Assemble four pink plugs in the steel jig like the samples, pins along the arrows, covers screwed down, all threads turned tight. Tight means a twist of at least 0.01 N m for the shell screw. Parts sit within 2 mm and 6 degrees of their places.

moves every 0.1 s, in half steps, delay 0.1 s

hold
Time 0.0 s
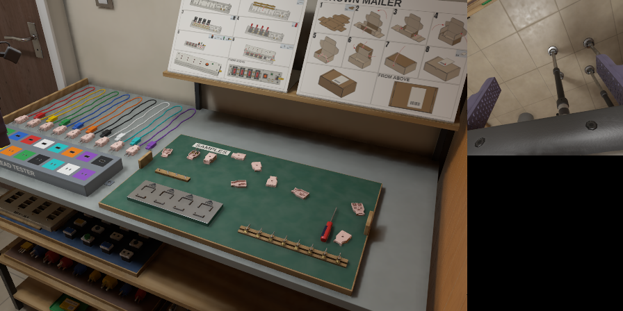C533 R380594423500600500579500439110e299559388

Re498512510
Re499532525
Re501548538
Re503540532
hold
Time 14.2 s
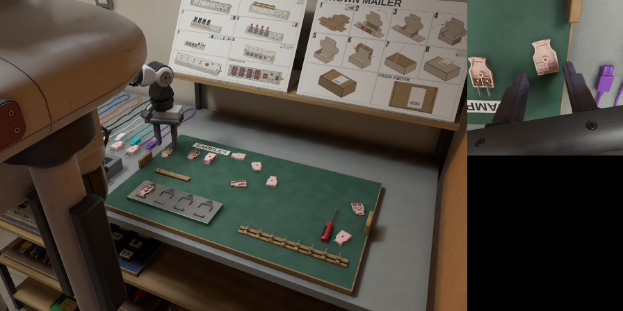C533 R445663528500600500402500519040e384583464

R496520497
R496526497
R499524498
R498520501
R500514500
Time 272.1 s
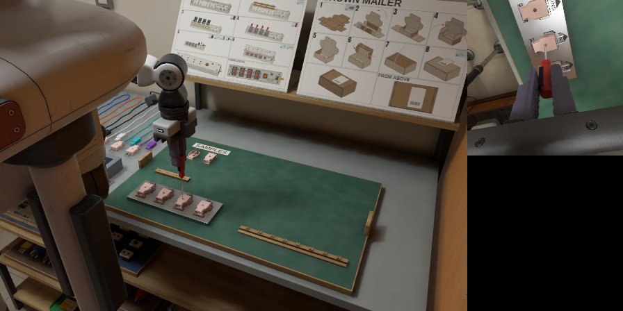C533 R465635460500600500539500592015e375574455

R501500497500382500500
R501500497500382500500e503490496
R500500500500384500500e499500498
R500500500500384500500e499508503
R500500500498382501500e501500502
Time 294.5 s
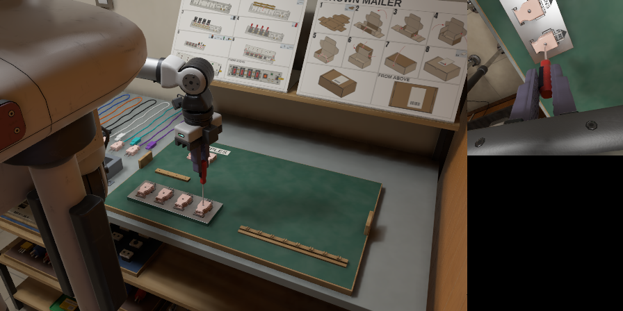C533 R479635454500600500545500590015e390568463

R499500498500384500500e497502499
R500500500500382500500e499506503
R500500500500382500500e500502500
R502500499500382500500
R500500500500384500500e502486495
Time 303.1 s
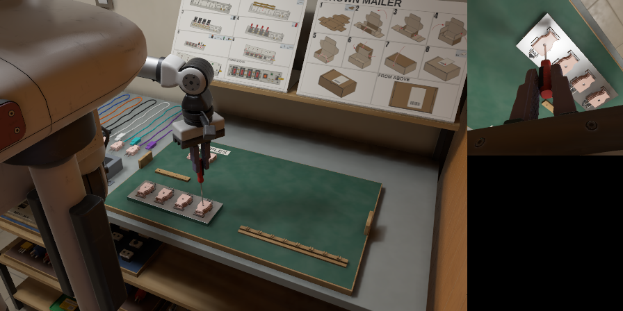C533 R479635453500600500417500444015e389568463

hold
hold
R500506500
R500512500
R501510502
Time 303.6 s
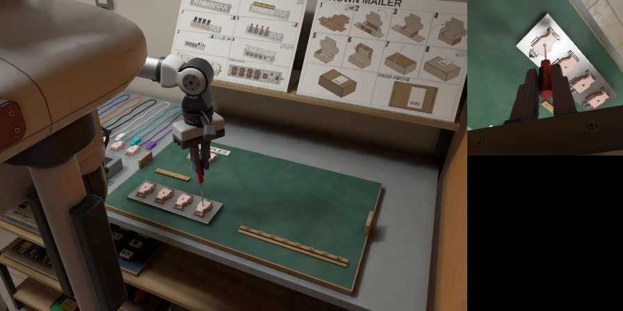C533 R479636453500600500417500444015e390568463

hold
R505504504
R507506505
R511506508
hold
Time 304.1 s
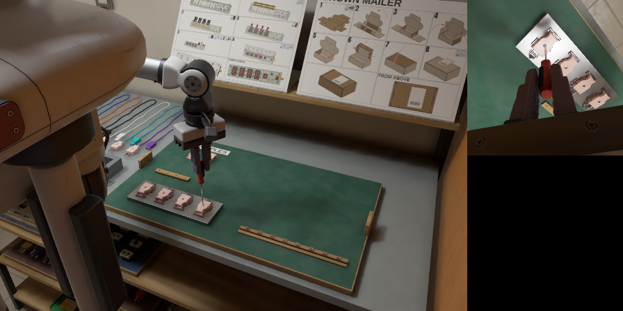C533 R480637454499600499417499444015e391568463

R501508502
R494508497503502496500
R494508497503522496500e488518499
R496508497502548499500e494526505
R497508499500582500500
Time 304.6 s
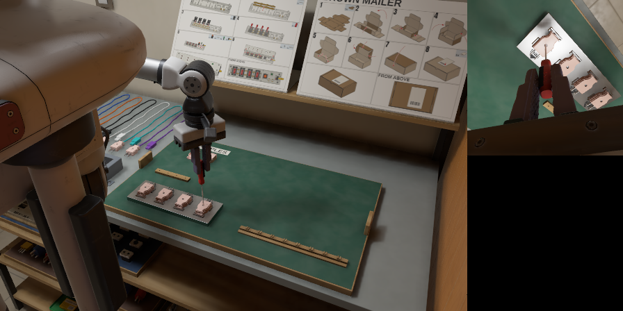C533 R480637454500600500414501449015e390569463

R498508501500606500500
R498508501500618500500
R498508501500622500500
R498508501500624500500
R498506501500624500500
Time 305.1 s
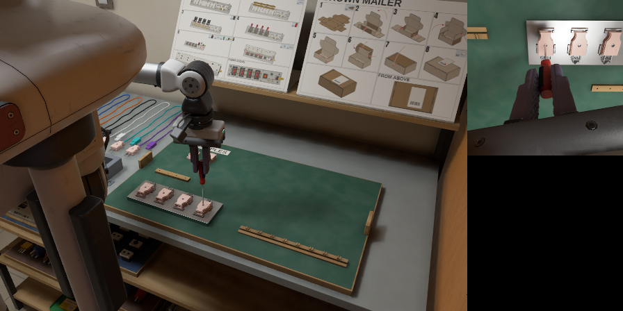C533 R479637453500600500405500532015e389577466

R501506502500622500500
R501506502500622500500e503542510
R501506502500622500500
R499506503500622500500
R501506502499624498500
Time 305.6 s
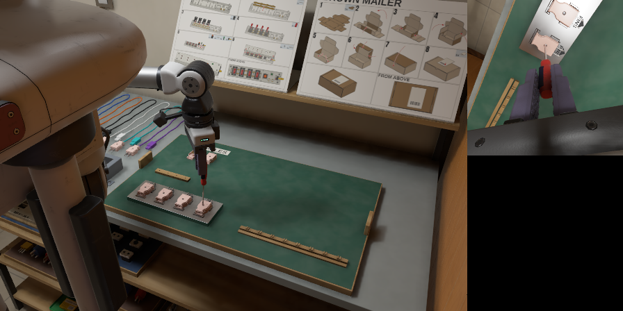C533 R479637453500600500480500598015e390586468

R501506502499624498500
R501506502500622500500
R501506502500622500500e496500500
R501506502499622498500
R500506500499622498500
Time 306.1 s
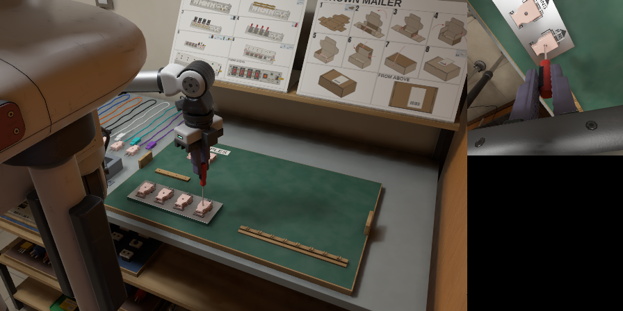C533 R479637454500600500575500566015e391591469

R500506500500624500500
R502506499500624500500e502490499
R503508501500622500500e496480497
R500508500500618500500
R500508500500604500500
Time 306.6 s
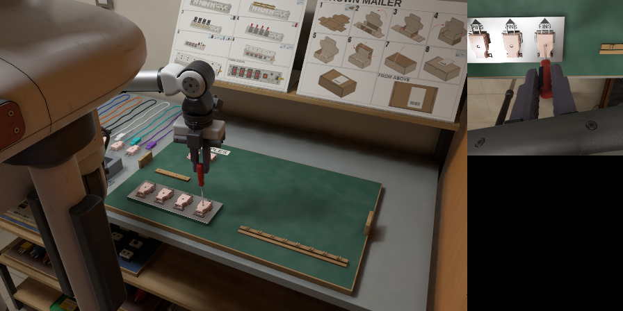C533 R479637454500600500594500467015e391590469

R500508500500584500500
R500508500500560500500
R500508500500542500500
R501508502500528500500e502498499
R501508502498518501500e497492499
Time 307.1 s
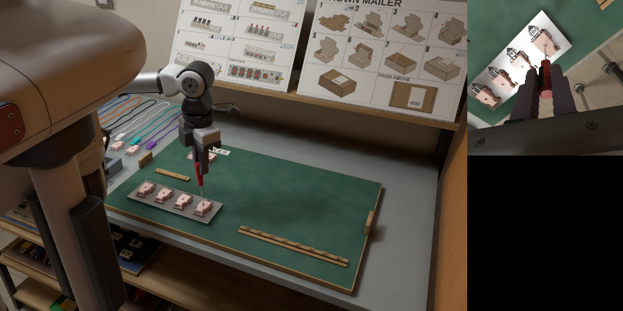C533 R479637454500600501555500416015e391594469

Re495490498
R500508500500504500500
hold
hold
hold
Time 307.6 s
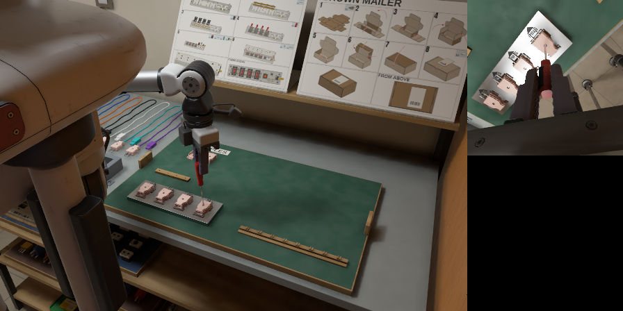C533 R479637454500600500548500412015e391591469

R500504500500494500500
R500498500500488500500
R500496500500482500500
R500496500500482500500
R500496500500488500500
R500494500500492500500
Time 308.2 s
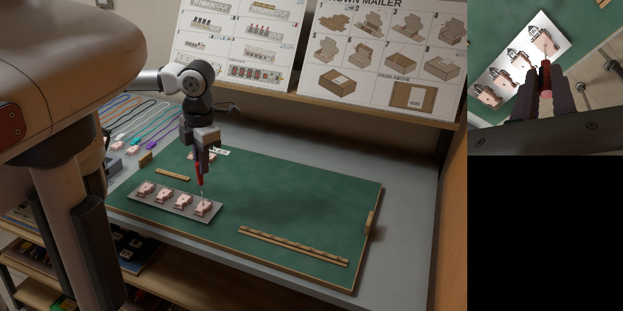C533 R479637454500600500557500418015e391590469

R500492500500484500500
R500492500500466500500
R498494501500440500500
R498498501500418500500
R498500501500406500500
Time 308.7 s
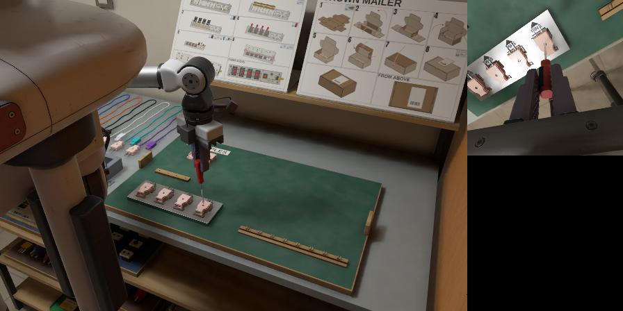C533 R479635454500600500575500434015e391588468

R496500502500402500500
R497500504500402500500
R497500504500402500500
R497500504500402500500
R496500502500406500500
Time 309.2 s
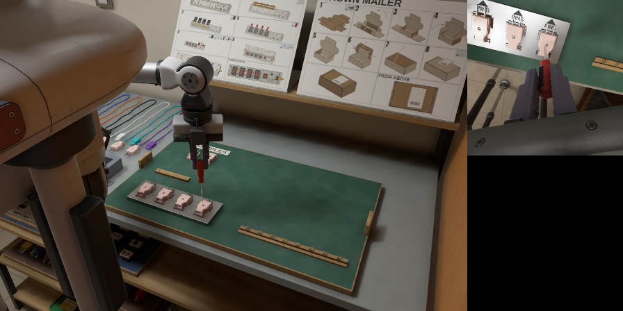C533 R479635454500600500599500511015e389580466

R496500502500422500500
R498500501500442500500
R500500500500466500500
R500500500
hold
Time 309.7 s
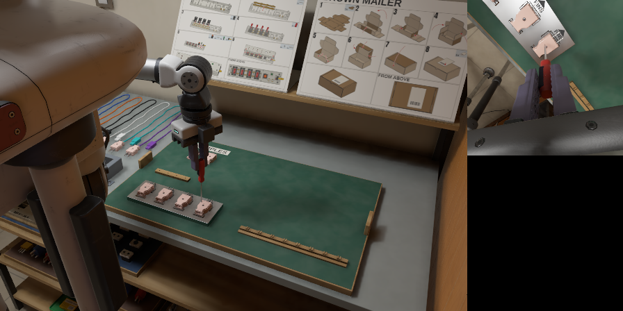C533 R478635455500600500576500566015e388574464

hold
R504504495
R508508494
R508510494
R504510498
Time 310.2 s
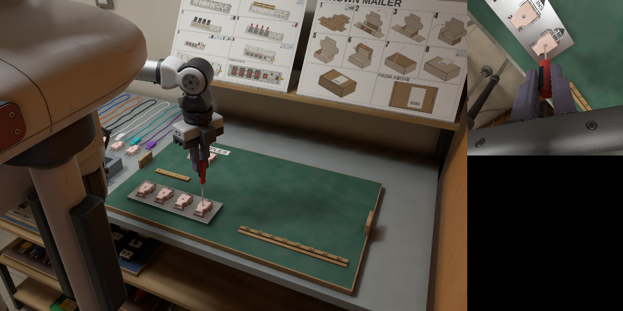C533 R479636454500600500575500566015e389574465

R500506500
R497504499
R496502497
R493502495
R493502495
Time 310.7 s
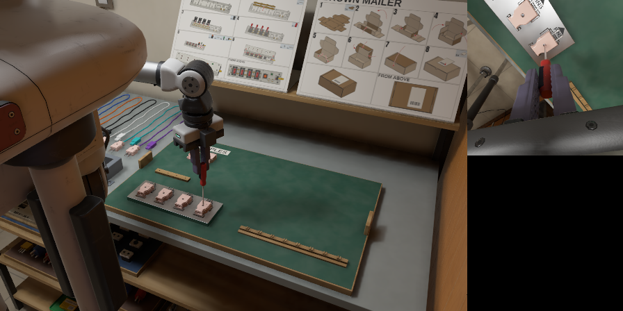C533 R479637453501600501575499566015e389575465

R494504497
R499502498
R504502503
R507502505
R509502509
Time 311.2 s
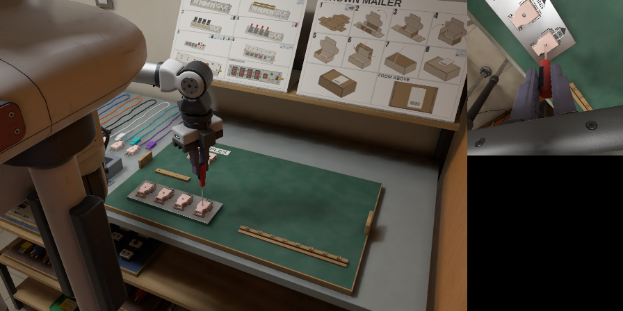C533 R479637453500600501575500566015e389575465

R510504511
R509504509
R501504502
R495506496503502496500
R494508497503518496500
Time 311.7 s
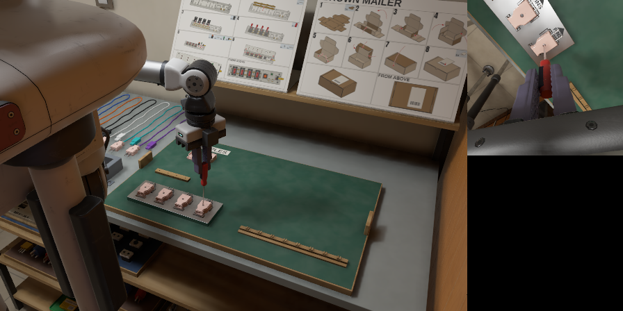C533 R480637454499600500575501566015e391575466

R496508497502534499500
R498508501500534500500
R498508501498522501500
R499508503498510501500
hold
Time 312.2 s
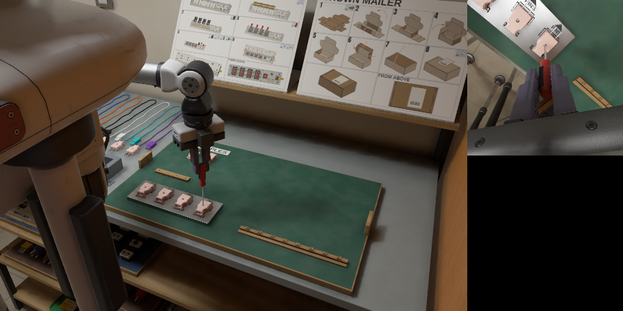C533 R479637454501600500587499549015e389577465

hold
R500508500
hold
hold
hold
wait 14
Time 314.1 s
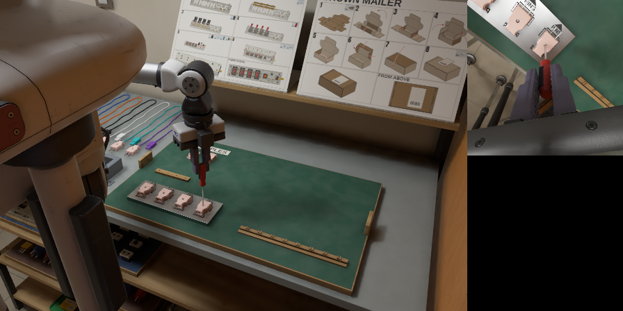C533 R479637454500600500587500549015e389577466

hold
R500504500500490500505
R500498500500480500500
R501496502500476500500
R501494502500480500500
R500488500500488500500
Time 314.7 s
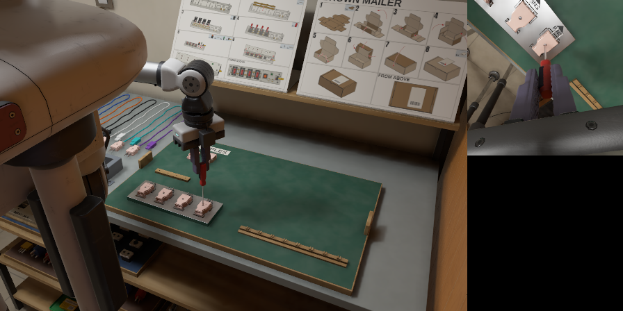C533 R479637454500600500581500559015e389576465

R502482499
R512482501503502501500
R526484502503508501500
R551486503504518503500
R574486504506526503500
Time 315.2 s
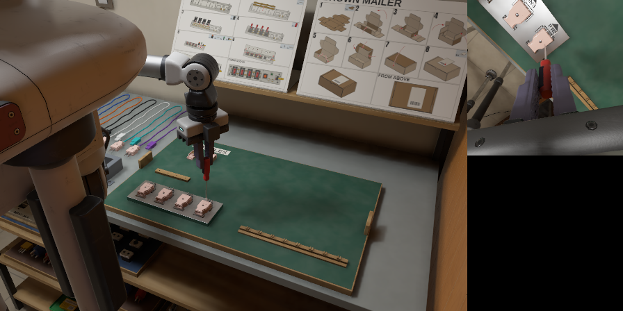C533 R483633454500600501581500559015e392573466

R604490505510536506500
R624492505512542505500
R637494503513546504500
R640498504514550502500
R640504504514550502500
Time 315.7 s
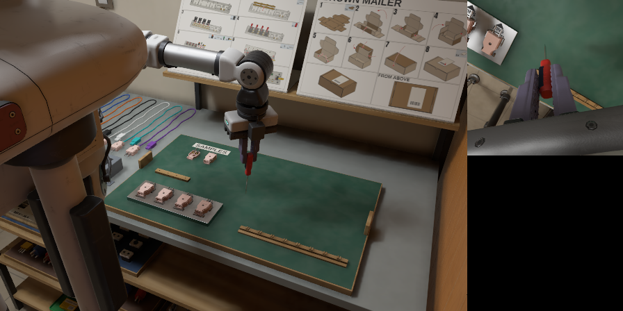C533 R511630455496599511596500529015e422569473

R638510505516550501500
R635514504515550499500
R632514506514552497500
R628510508514550497500
R620510510515548494500
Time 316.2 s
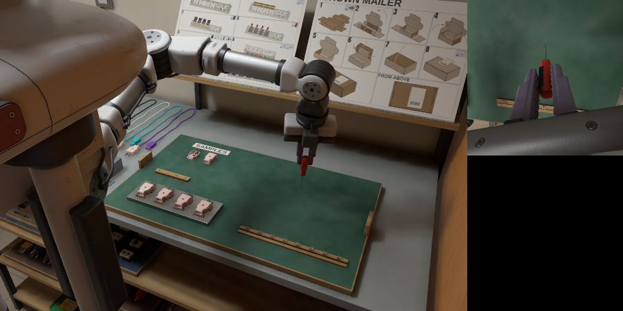C533 R545633456503597523599501486015e454571470

R601524508512540494500
R579540509511532494500
R555542505507522496500
R532536501503514496500
R506530486501508497500
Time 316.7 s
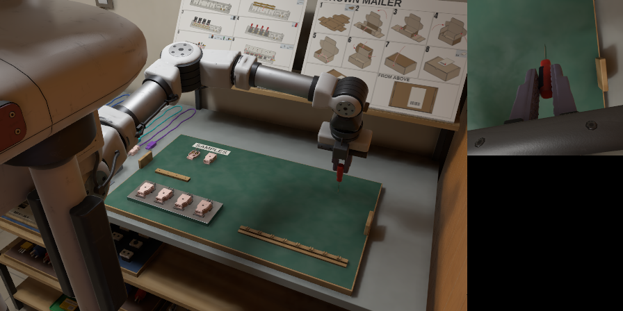C533 R566640458513595529591501458015e471576465

R486528469500502500500
R475528452491500505500
R472530442480500510500
R470538441473500514500
R470548441472500515505
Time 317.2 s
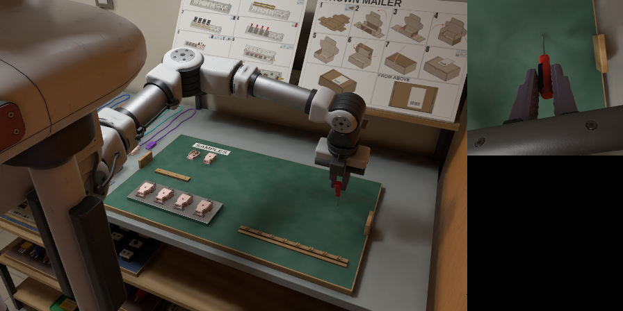C533 R562647448511597522590500456016e471580466

R472554447475500513500
R478558453476500510500
R482560462480500508500
R484558470486500507500
R488554477491500505500
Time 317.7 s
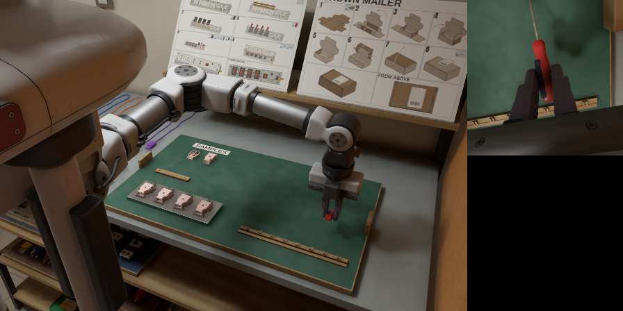C533 R556661436502600503590500456016e472590467

R492546484
R495534491
R498522496
hold
R499504498
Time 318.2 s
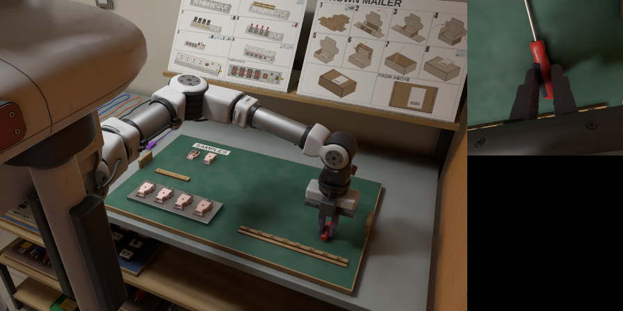C533 R555670433500600501590500456016e472595467

hold
hold
R499502498498500501513
hold
hold
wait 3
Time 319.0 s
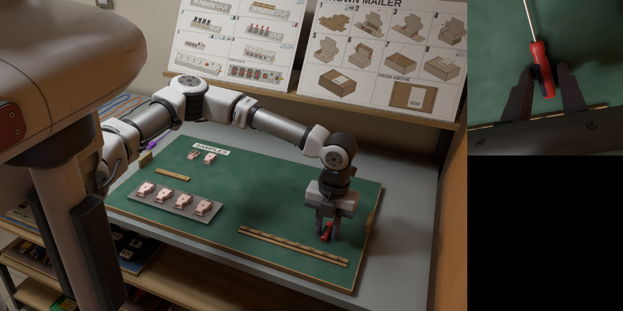C533 R554670432500600500590500456028e472596467

R501494502
R501484502
R495478503502500499540
R484478504502500499540e486496507
R464470509500500500540e465486516
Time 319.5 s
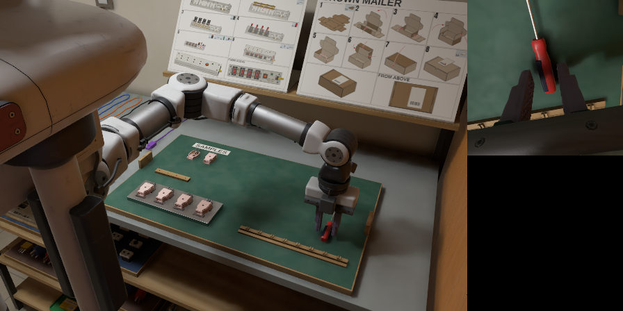C533 R554667433500600500590500456028e472594468

R442456514498500501540e447478523
R415438519500500500540
R393422524500500500529
R375418529501500502500
R368416532
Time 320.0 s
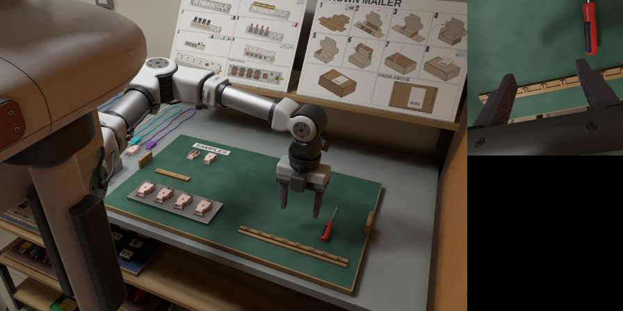C533 R535653437501600500590499456070e455588474

R365420532
R364424530
R364430530
R365438532
R368444532
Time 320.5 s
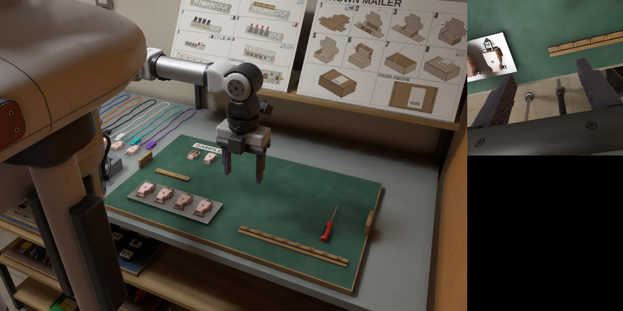C533 R501633445501600501590499456070e419577475

R368450532
R369456530
R370464532
R381474528e378498417
R400482525e399492419
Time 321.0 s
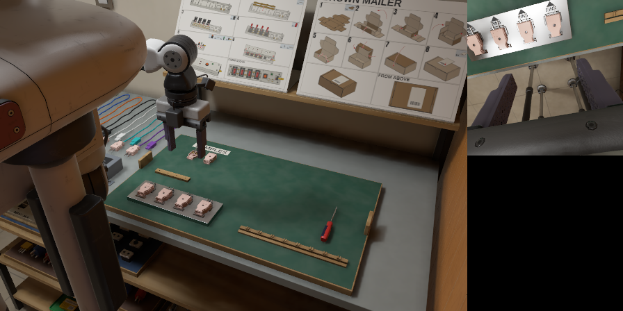C533 R468622453501600500590499457070e382578462

R426490518e432498438
R452496511
R474500507
hold
hold
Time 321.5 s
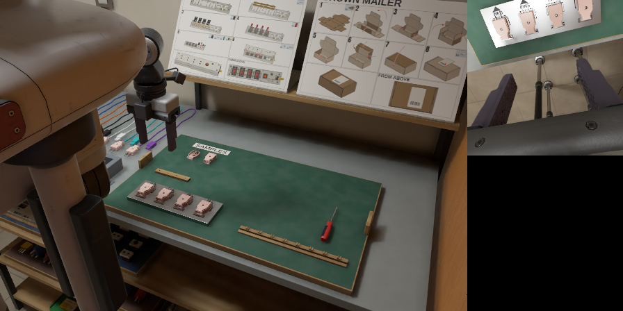C533 R454620456501600500590500456070e365579448

R500500500
hold
R498500501500502500500
hold
hold
hold
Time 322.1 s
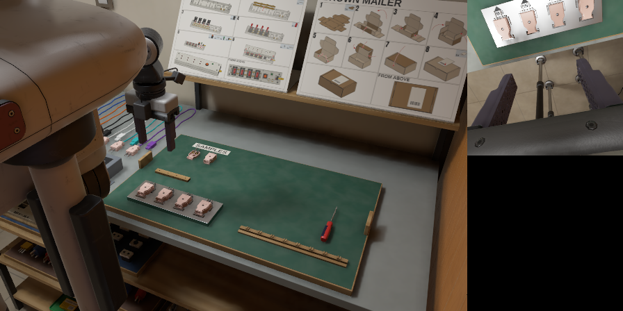C533 R454620456500600500590500456070e365579448

hold
hold
hold
hold
hold
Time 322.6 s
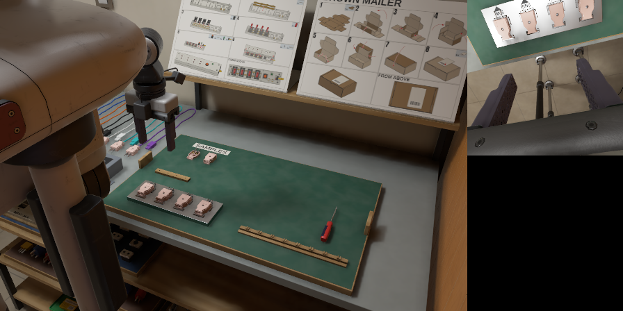C533 R454620456500600500590500456070e365580448

hold
hold
hold
hold
hold
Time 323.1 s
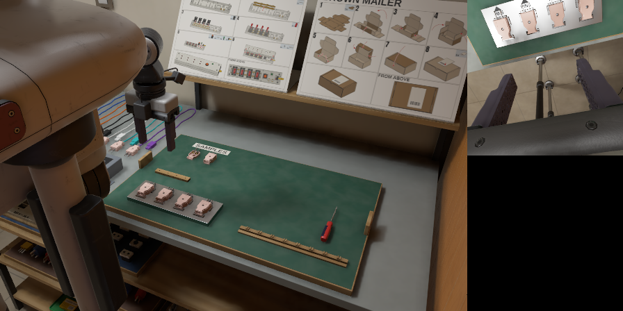C533 R454620456500600500590500456070e365579448

done
